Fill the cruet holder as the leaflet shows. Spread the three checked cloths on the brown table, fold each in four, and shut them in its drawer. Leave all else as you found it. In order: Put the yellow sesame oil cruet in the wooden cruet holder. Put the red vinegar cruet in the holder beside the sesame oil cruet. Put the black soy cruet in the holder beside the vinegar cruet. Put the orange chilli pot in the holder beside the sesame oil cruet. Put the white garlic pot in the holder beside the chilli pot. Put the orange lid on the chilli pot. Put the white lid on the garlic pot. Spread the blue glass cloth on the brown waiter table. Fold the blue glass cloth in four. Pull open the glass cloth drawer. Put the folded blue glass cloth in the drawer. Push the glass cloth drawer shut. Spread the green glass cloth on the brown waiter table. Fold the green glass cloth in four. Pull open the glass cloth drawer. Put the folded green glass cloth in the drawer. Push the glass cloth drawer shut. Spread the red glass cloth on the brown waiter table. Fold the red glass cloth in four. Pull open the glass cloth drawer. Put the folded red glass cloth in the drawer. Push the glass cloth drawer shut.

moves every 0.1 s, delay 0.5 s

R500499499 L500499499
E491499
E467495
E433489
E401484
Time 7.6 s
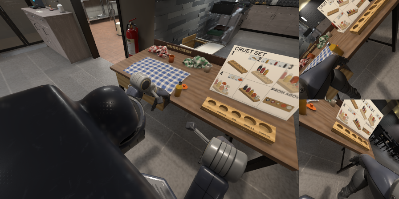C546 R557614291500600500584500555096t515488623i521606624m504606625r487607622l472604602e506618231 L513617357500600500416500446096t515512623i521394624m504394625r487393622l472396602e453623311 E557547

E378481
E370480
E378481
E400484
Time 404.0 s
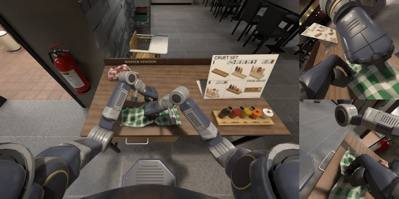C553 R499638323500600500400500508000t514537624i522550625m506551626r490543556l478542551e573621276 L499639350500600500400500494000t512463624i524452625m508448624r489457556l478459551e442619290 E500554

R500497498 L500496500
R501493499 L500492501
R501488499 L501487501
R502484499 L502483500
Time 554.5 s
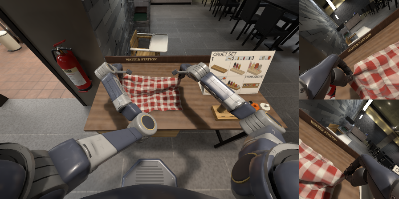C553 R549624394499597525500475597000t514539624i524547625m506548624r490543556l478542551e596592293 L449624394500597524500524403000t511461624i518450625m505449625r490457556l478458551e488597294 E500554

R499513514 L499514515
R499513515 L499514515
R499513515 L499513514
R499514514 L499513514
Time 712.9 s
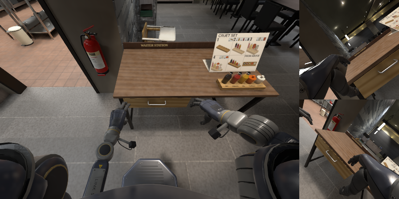C553 R556617320491597523467475591080t515499624i524594626m507594625r490540566l479540559e618562224 L463634331511573568489568428080t515501624i524406625m506406625r490459567l479461559e450611201 E500554

hold
hold
hold
hold
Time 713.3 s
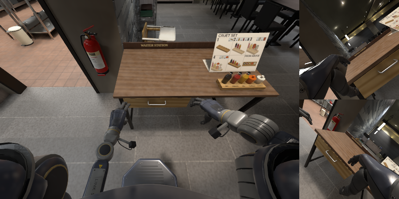C553 R556617320491597523467475591080t515499624i524594626m507594625r490540566l479540559e618562224 L463634331511573568489568428080t515501624i524406625m506406625r490459567l479461559e450611201 E500554

hold
hold
hold
hold
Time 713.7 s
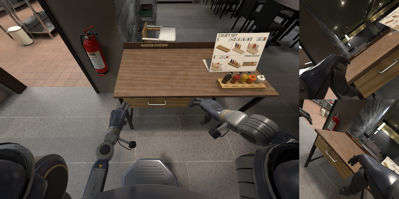C553 R556617320491597523467475591080t515499624i524594626m507594625r490540566l479540559e618562224 L463634331511573568489568428080t515501624i524406625m506406625r490459567l479461559e450611201 E500554

done
